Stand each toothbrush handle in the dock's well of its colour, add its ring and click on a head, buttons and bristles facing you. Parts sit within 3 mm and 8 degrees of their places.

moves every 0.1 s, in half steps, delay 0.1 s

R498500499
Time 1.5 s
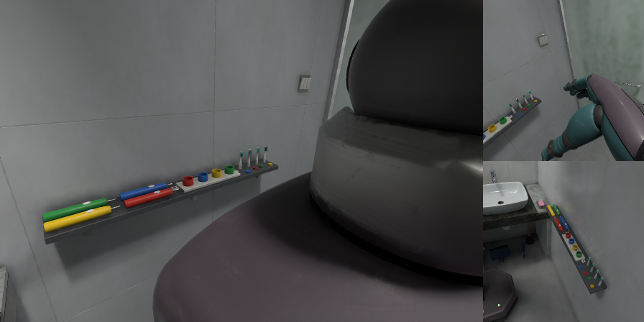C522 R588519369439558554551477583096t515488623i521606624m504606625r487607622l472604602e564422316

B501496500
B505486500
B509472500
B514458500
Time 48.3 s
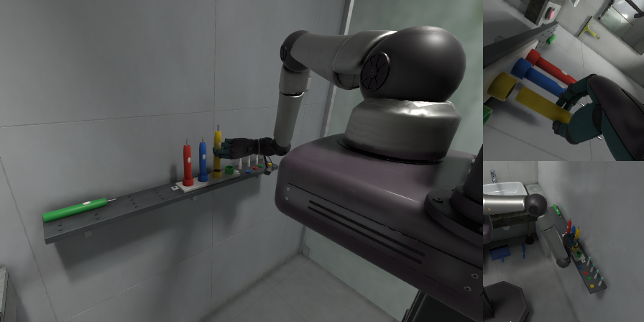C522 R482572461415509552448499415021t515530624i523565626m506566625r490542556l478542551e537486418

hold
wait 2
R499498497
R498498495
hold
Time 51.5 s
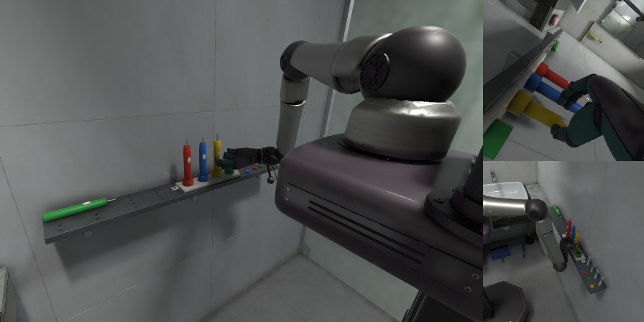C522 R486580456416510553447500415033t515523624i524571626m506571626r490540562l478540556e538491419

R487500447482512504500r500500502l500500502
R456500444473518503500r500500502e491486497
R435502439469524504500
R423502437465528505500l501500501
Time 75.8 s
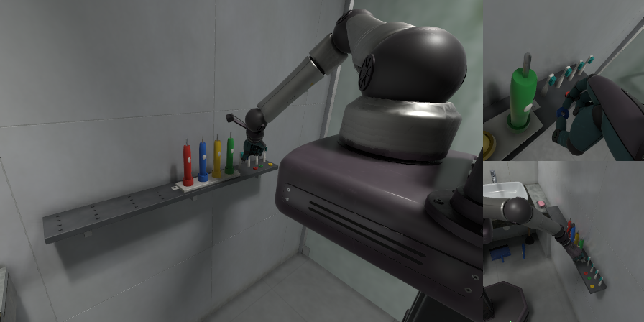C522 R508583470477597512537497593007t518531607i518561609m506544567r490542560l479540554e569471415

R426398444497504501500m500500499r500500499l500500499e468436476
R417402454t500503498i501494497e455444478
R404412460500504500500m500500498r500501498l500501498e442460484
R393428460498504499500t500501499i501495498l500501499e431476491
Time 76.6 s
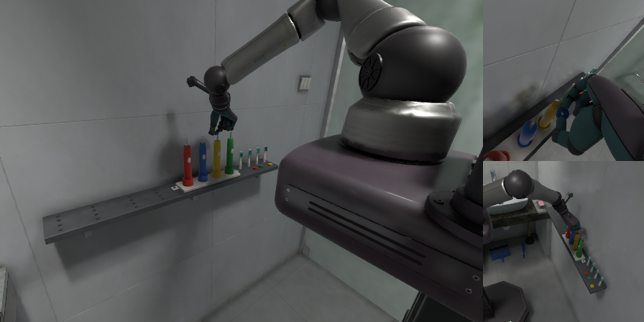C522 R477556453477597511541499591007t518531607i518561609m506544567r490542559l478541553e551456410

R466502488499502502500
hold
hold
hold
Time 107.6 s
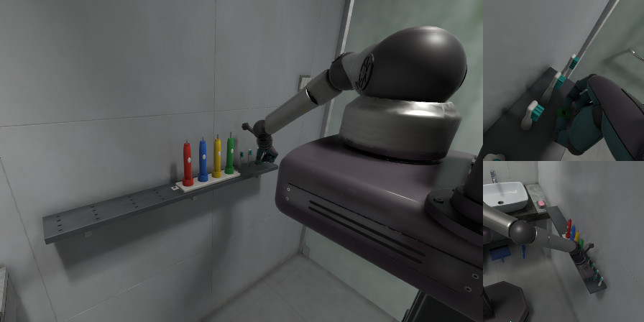C522 R528599498480597517564500577007t518531607i518561608m507544565r490541558l478540553e573496419

R465406454500494500500m500500502l501500502e519428488
R451400440500490500500m500500502r500500501
R441396437500488500500
R433396438498484499500
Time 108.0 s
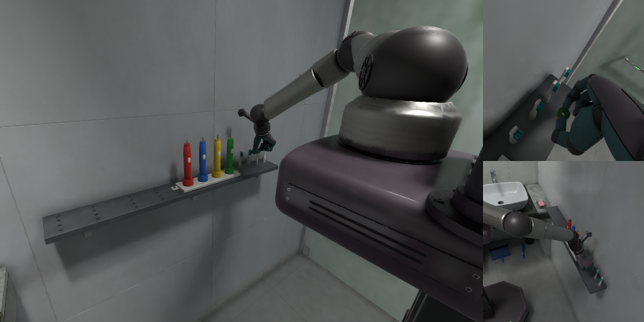C522 R521583491479597516561500579007t518530606i518561608m507544567r490542560l479540554e576484417

R429398443498480499500t500502499
R422400445497478501500i501496498m500500499l500500499e491436482
R419404446497476501500i501495498m500500498r500500499e487444483
R417418448497478501500t499502499r500500498e481456487
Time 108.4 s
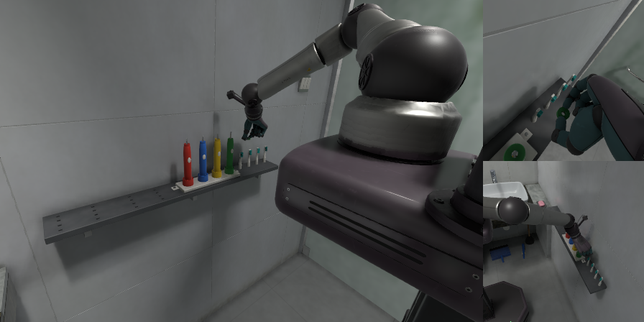C522 R508565481478597513551500586007t519531606i518561608m507544567r490542560l479540554e574470414

R418436450500482500500t499501499i501496498e471466492
R430464458500488500500r499500500
R447486469m500500501r500500501l500500501
R471498481
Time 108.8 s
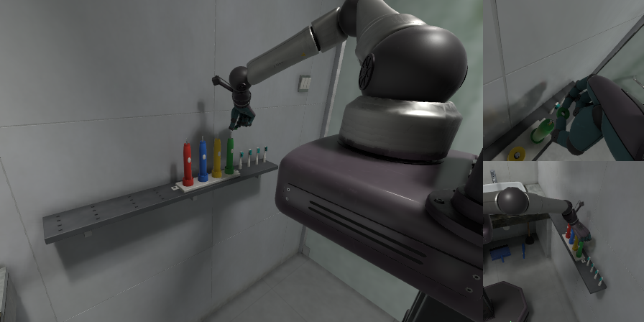C522 R495555473477597510543501591007t518530606i518561608m507544566r490542559l478540554e570463412

Rm500500502r500500501
hold
hold
hold
hold
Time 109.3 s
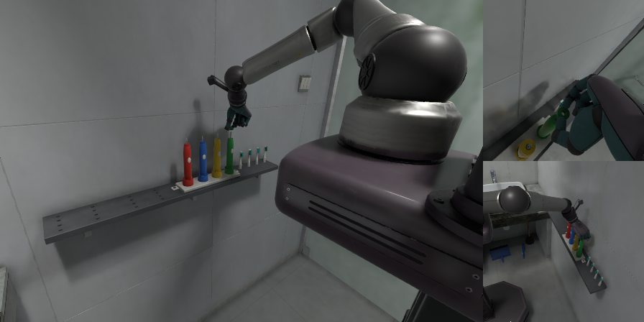C522 R492555472476597510542501591007t518530606i518561608m507544568r490542560l478540554e568463413

hold
R503500499
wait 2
R501502498
R501506498
R501512498
R501516498
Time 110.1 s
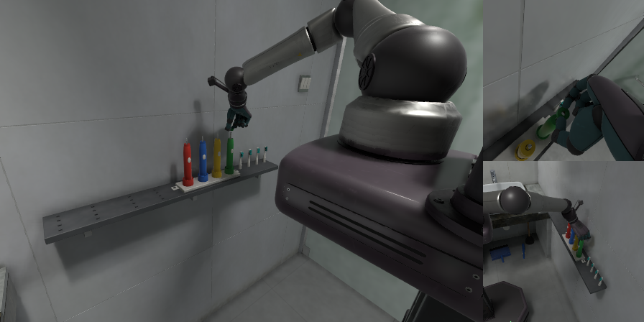C522 R492556472476597510542501591007t518530606i518561608m507544568r490542560l478540554e568464413

R501520498
R501522496
R501524496
R501526496
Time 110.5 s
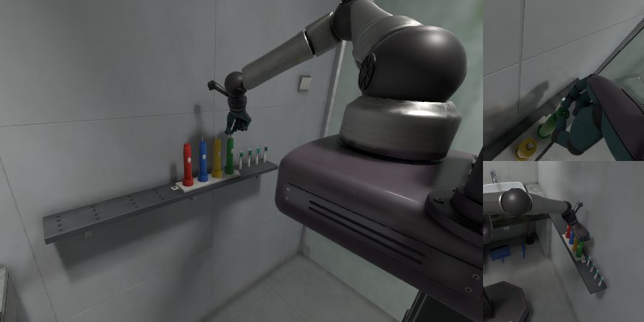C522 R492560472476597510542501591007t518530606i518561608m507544568r490542560l478540554e567466414

R501524498
R501518498
hold
R499502497
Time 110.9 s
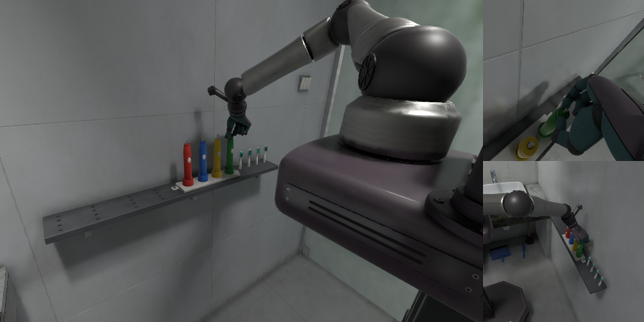C522 R492564472476597510542501591007t518530606i518561608m507544568r490542560l478540554e566468415

hold
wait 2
Ri500497499
R501496498t499500500i500499500
Rt500499500i500501500
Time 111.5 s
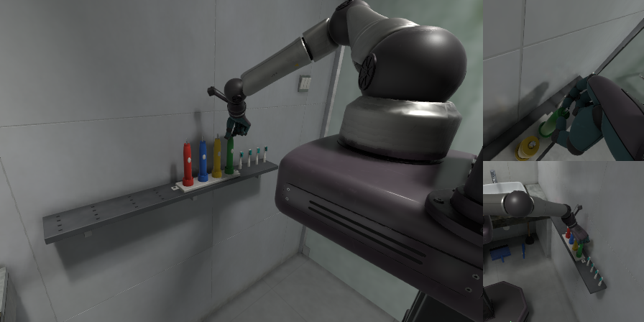C522 R492564472476597510542501591007t518530606i518561608m507544568r490542560l478540554e566468415

R503492497t500496501i500503500
R506482494t500494501i500505500
R510470489t499494499i499507499m500500503r500500502l500500502
R512454483t499498499m500500504r500499504l501498503e520472486
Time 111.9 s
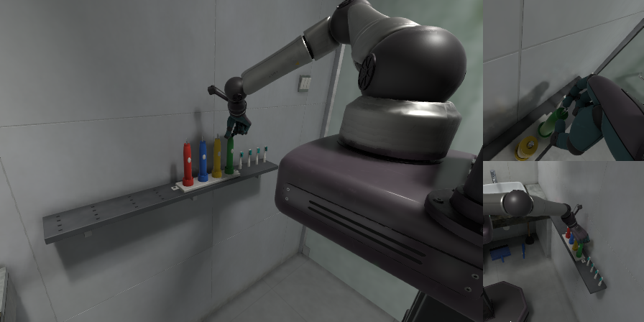C522 R493563472476597510542501591014t518525607i518565608m507544568r490542560l478540555e566467414

R515444480m500500504r500499505l501499504e524466481
R515448480m500500503r500499503e524468481
R512460483r500500502
R508476490r500500501l500500501
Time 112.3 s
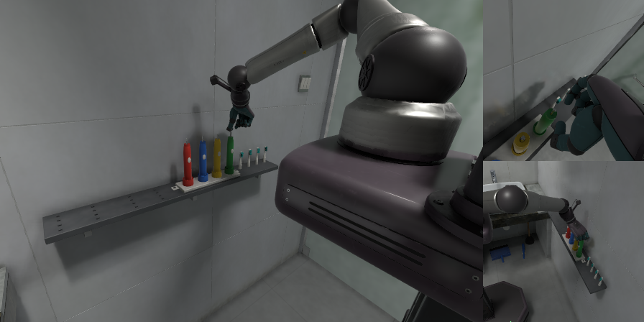C522 R495554469476597510542501591017t517524606i517570607m507544573r490540565l479539559e570462411

Rm500500501
hold
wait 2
Rt500498504i499503506m499500504
Rt501489513i500515515m499502520
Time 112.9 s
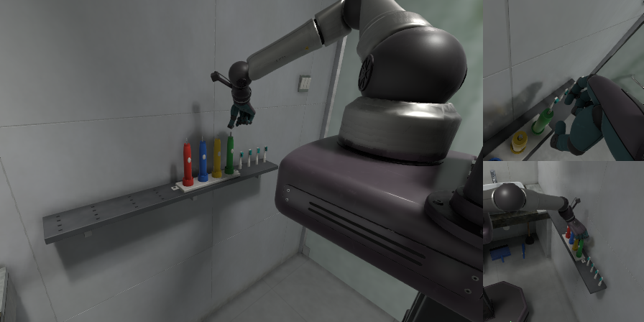C522 R495552468476597510542501591017t517524606i517570607m507544574r490540566l478539559e571460410

Rt502476517i501528516m498523542
Rt501470512i506528509m500555544
Rt500475503i506518501m501553527
Rt496487499i505507499m502535508
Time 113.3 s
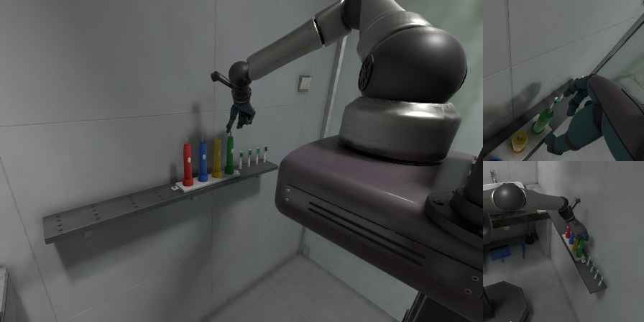C522 R495552468476597510542501591067t519501624i518598625m504567618r490540566l478539559e571460410

Rm501516500
Ri501501500
Rm500504499
R503500499t500505501i500492501m500495499
